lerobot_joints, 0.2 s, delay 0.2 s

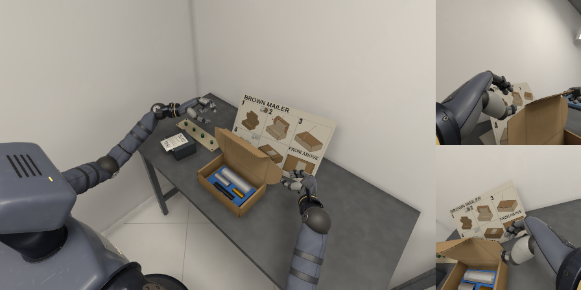R joints 32 49 -11 95 73 -53 52, 641 -298 193, 30 81 -50, 94 -34 0, 30, tips 14 24 124, 23 69 125, 6 69 125, -10 40 66, -22 39 59. L joints 49 20 -18 75 100 -47 -22, 693 80 267, 19 -89 -42, -67 19 -72, 30, tips 15 -25 124, 24 -69 126, 6 -69 125, -10 -40 66, -21 -39 59. Torso joints 673. Base. Camera 98 -386 865, 57 41 -71, 58 -82 -1
{"right_j1.pos": 32.1, "right_j2.pos": 48.7, "right_j3.pos": -10.5, "right_j4.pos": 95.3, "right_j5.pos": 73.3, "right_j6.pos": -53.3, "right_j7.pos": 52.2, "right_grip.pos": 31, "right_thumb_x.pos": 14.5, "right_thumb_y.pos": 24.3, "right_thumb_z.pos": 124.2, "right_index_x.pos": 23.3, "right_index_y.pos": 68.7, "right_index_z.pos": 125.2, "right_middle_x.pos": 6.1, "right_middle_y.pos": 69.3, "right_middle_z.pos": 125.4, "right_ring_x.pos": -9.8, "right_ring_y.pos": 40.4, "right_ring_z.pos": 65.8, "right_little_x.pos": -21.7, "right_little_y.pos": 39.0, "right_little_z.pos": 59.4, "left_j1.pos": 49.4, "left_j2.pos": 19.9, "left_j3.pos": -18.1, "left_j4.pos": 75.2, "left_j5.pos": 99.6, "left_j6.pos": -46.7, "left_j7.pos": -21.6, "left_grip.pos": 31, "left_thumb_x.pos": 14.7, "left_thumb_y.pos": -24.5, "left_thumb_z.pos": 124.4, "left_index_x.pos": 23.8, "left_index_y.pos": -69.4, "left_index_z.pos": 125.7, "left_middle_x.pos": 6.3, "left_middle_y.pos": -69.2, "left_middle_z.pos": 125.1, "left_ring_x.pos": -9.9, "left_ring_y.pos": -39.9, "left_ring_z.pos": 66.0, "left_little_x.pos": -21.2, "left_little_y.pos": -39.5, "left_little_z.pos": 59.1, "t1.pos": 673.1, "forward.pos": 0.0, "left.pos": 0.0, "turn_left.pos": 0.0}

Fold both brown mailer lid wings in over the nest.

{"right_j1.pos": 32.1, "right_j2.pos": 48.7, "right_j3.pos": -10.5, "right_j4.pos": 95.2, "right_j5.pos": 73.3, "right_j6.pos": -53.3, "right_j7.pos": 52.2, "right_grip.pos": 31, "right_thumb_x.pos": 14.6, "right_thumb_y.pos": 24.1, "right_thumb_z.pos": 124.2, "right_index_x.pos": 23.3, "right_index_y.pos": 68.9, "right_index_z.pos": 125.2, "right_middle_x.pos": 6.0, "right_middle_y.pos": 69.6, "right_middle_z.pos": 124.8, "right_ring_x.pos": -10.7, "right_ring_y.pos": 40.4, "right_ring_z.pos": 65.8, "right_little_x.pos": -21.3, "right_little_y.pos": 39.7, "right_little_z.pos": 59.1, "left_j1.pos": 52.4, "left_j2.pos": 25.4, "left_j3.pos": -25.7, "left_j4.pos": 76.9, "left_j5.pos": 90.7, "left_j6.pos": -44.0, "left_j7.pos": 4.2, "left_grip.pos": 31, "left_thumb_x.pos": 14.8, "left_thumb_y.pos": -24.4, "left_thumb_z.pos": 124.4, "left_index_x.pos": 23.9, "left_index_y.pos": -69.9, "left_index_z.pos": 125.8, "left_middle_x.pos": 6.3, "left_middle_y.pos": -69.2, "left_middle_z.pos": 125.2, "left_ring_x.pos": -10.0, "left_ring_y.pos": -39.8, "left_ring_z.pos": 66.1, "left_little_x.pos": -21.7, "left_little_y.pos": -39.5, "left_little_z.pos": 58.4, "t1.pos": 673.2, "forward.pos": 0.0, "left.pos": 0.0, "turn_left.pos": 0.0}
